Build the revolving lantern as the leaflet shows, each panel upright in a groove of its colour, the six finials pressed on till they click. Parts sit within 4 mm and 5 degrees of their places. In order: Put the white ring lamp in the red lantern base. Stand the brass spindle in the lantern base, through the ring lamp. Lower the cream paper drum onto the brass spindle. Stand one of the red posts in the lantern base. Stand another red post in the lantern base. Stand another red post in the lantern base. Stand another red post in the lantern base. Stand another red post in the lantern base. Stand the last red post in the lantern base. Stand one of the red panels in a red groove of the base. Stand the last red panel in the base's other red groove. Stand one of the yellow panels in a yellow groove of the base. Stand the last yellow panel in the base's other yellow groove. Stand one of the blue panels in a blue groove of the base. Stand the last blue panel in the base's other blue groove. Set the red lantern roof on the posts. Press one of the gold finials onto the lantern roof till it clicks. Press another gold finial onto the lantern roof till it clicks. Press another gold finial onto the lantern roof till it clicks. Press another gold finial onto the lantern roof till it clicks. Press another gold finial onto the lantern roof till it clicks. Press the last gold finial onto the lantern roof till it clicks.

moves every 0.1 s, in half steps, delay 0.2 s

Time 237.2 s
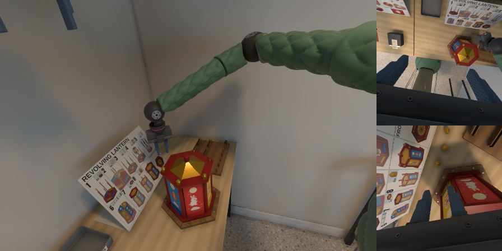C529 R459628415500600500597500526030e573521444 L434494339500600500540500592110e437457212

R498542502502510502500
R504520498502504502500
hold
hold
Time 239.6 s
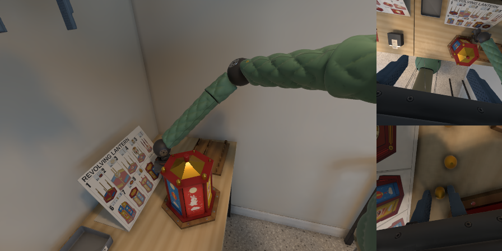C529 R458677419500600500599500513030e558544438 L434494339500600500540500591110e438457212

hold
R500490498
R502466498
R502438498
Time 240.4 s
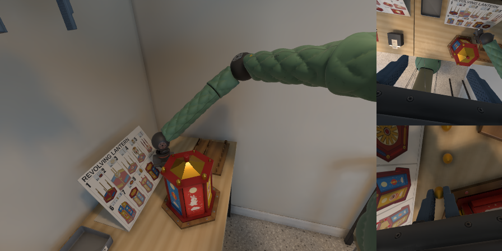C529 R458660419499600500599501513017e564535441 L434494339500600500540500591110e438457212

R508382490500492498500e518456507
R515382485500486500500e522458507
R523384471500478500500e530462509
R536392464500472498500e532466508 Le497508518
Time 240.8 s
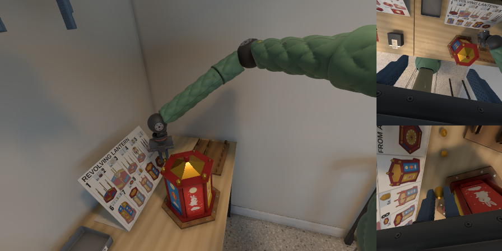C529 R460636418499600500598501518017e571524443 L434494339500600500540500591110e438457212

R544410454500468498500e528472505
R547434450500468498500e522480503
R540462458500472500500
R530486467500478500500
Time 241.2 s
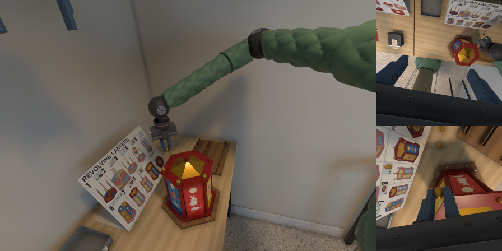C529 R468618410500600500592500538017e581517445 L434494339500600500540500592110e438457212

R519504479500482498500
R513516485500486498500
R506512490500492500500
R504502494
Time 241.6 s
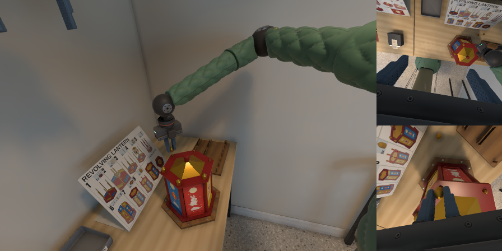C529 R472618405500600500586500551017e583517446 L434494339500600500540500592110e438458213

hold
hold
R502504498
R502512498
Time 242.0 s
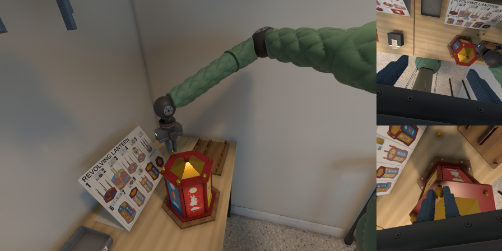C529 R473619405500600500586500552017e584518446 L434494339500600500540500591110e438457212

R500518498
R500516498
R502516496
R502514498
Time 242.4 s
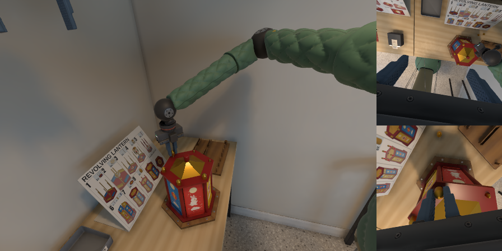C529 R472622405500600500586500552017e583519446 L434494339500600500540500592110e438458213

R502512498
R502516498
R502518498
Re480506497
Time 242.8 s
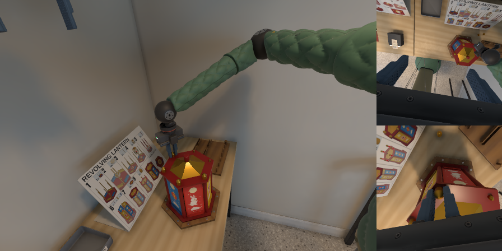C529 R473624405499600501586500552017e583520446 L434494339500600500540500591110e438457213

hold
hold
R502510498
R502504498
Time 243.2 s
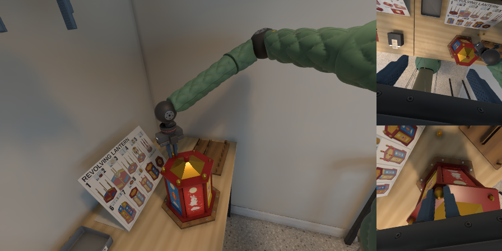C529 R473624404500600500586500552017e582519446 L434495339500600500540500591110e437457213

R502498498
R502494498
R502492498
hold
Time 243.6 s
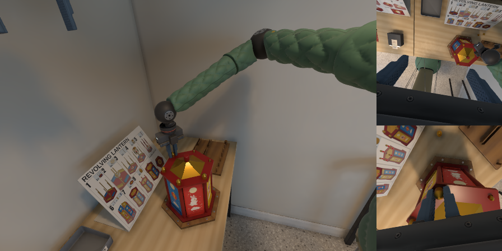C529 R473624404500600500586500552016e582519446 L434495339500600500540500592110e438457213

hold
hold
R502496496
hold
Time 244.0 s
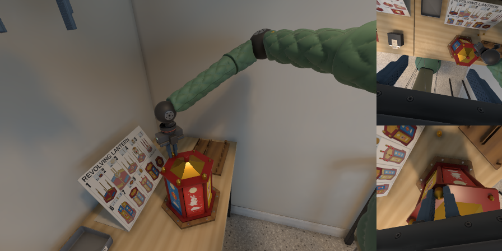C529 R473624404500600500586500552017e583519446 L434494339500600500540500591110e438457212

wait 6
R502496496500500500514
hold
hold
hold
hold
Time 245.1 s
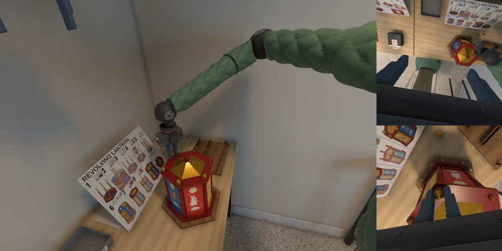C529 R473624404500600501586500552031e583519446 L434494339500600500540500591110e438457212

R500482498
R500458498
R500450506500496500500
R499464514500490500500
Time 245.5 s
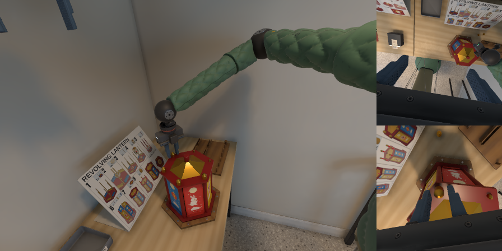C529 R473620404500600500586500552030e584518446 L434494339500600500540500591110e438457212

R494484538500484500500
R487498567500478500500e492502500
R482516589500476500500e484508497
R481532597500476500500e476512497
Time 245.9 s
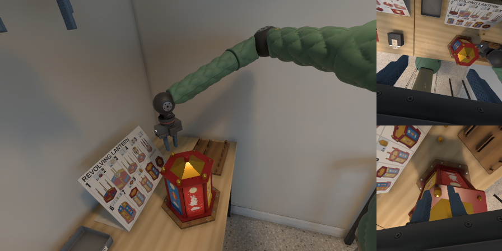C529 R472616410500600500581500558030e586517446 L434494339500600500540500591110e438457212

R483552593500476500500
R484560587500478500500
R488580572502480500500
R489588558502484500500e450544492
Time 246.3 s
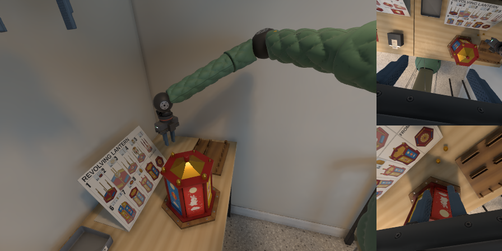C529 R467627432500600499569500573030e584521446 L434494339500600500540500592110e438457212

R492596546502486500500e444546489 Le497510520
R492602536502488502500e445556487
R495602524502490502500e447556485
R501612514500492500500e443562481
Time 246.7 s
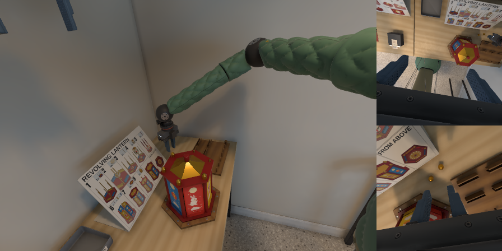C529 R464646443500600500561500580030e577529445 L434494339500600500540500592110e438457212

R500592508
R500572502502498502500
R502542498502498502500
R502514496
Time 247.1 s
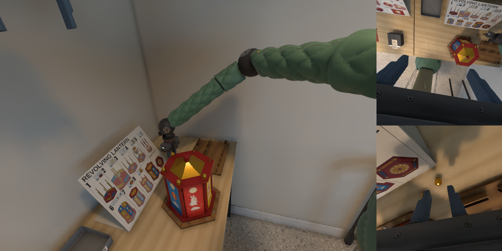C529 R464666446500600500557500582030e570538442 L434495339500600500540500591110e437457212

hold
R502496496
hold
R500508496
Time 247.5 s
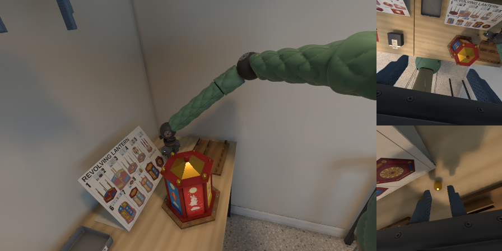C529 R464669446500600500557500582030e570540442 L434494339500600500540500591110e438457212

R498524494
R498534492
R500534494e463530486
R502524496
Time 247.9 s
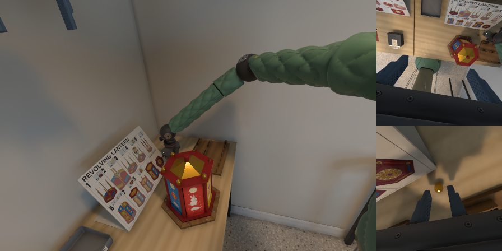C529 R464673445500600500557500582030e568542441 L434494339500600500540500592110e438457212

hold
R502496498
hold
R502496498500500500469
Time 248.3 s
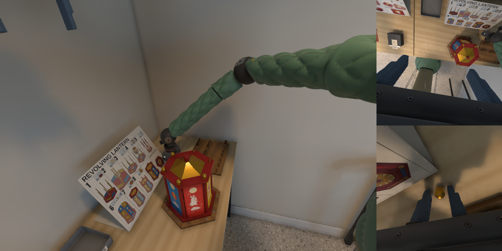C529 R464677445500600500557500582030e566544440 L434494339500600500540500591110e438457212

hold
hold
hold
hold
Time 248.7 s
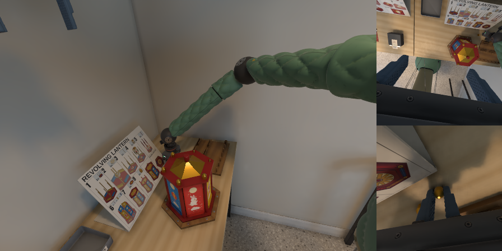C529 R464677445500600500557500582017e566544440 L434494339500600500540500592110e438457212

R502478498
R502450498
R504416494
R509392488e519456511
R517380479e523446511
